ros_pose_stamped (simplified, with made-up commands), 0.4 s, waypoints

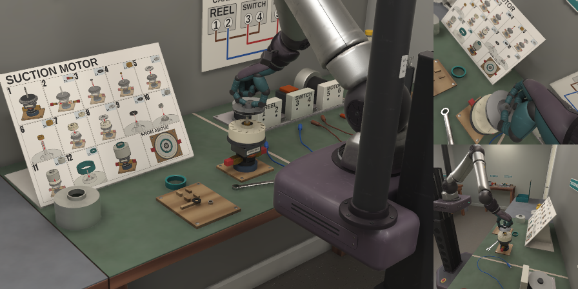R 568 -157 176, 0 0 -100, 94 33 0, 6, tips 17 31 106, 18 61 108, 6 43 68, -10 41 60, -22 41 54. Base. Camera -594 898 808, 70 -57 -43, -63 -78 2
pose: {position: {x: 0.5684, y: -0.1570, z: 0.1762}, orientation: {x: -0.578, y: -0.816, z: 0.001, w: 0.002}}
gripper: {position: 0.0059}
thumb: {thumb_x: 0.0171, thumb_y: 0.0311, thumb_z: 0.1060}
index: {index_x: 0.0181, index_y: 0.0606, index_z: 0.1075}
middle: {middle_x: 0.0061, middle_y: 0.0435, middle_z: 0.0676}
ring: {ring_x: -0.0097, ring_y: 0.0410, ring_z: 0.0599}
little: {little_x: -0.0216, little_y: 0.0408, little_z: 0.0540}
base: {forward: 0.0000, left: 0.0000, turn_left: 0.000}

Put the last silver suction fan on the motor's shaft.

pose: {position: {x: 0.5702, y: -0.1543, z: 0.1659}, orientation: {x: -0.578, y: -0.816, z: -0.013, w: -0.004}}
gripper: {position: 0.0030}
thumb: {thumb_x: 0.0175, thumb_y: 0.0323, thumb_z: 0.1051}
index: {index_x: 0.0192, index_y: 0.0567, index_z: 0.1055}
middle: {middle_x: 0.0061, middle_y: 0.0435, middle_z: 0.0675}
ring: {ring_x: -0.0098, ring_y: 0.0411, ring_z: 0.0598}
little: {little_x: -0.0205, little_y: 0.0406, little_z: 0.0547}
base: {forward: 0.0000, left: -0.0001, turn_left: 0.000}
